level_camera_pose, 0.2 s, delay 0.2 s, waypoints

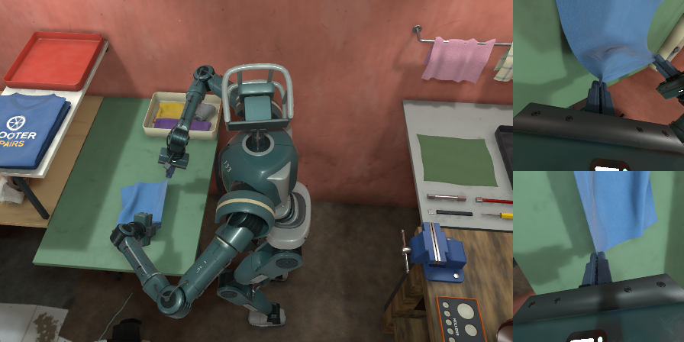R -369 1395 1071, -33 94 -9, -94 -33 4, 2. L -384 1394 834, 33 72 61, 11 -67 73, 2. Base. Camera 2274, -1 79 61, 100 1 0
R408849518467594491406467504002 L404849459533572561511433573002 B500500500

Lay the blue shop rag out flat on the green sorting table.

R417856517469594487405469506000 L413856458536576555535435567000
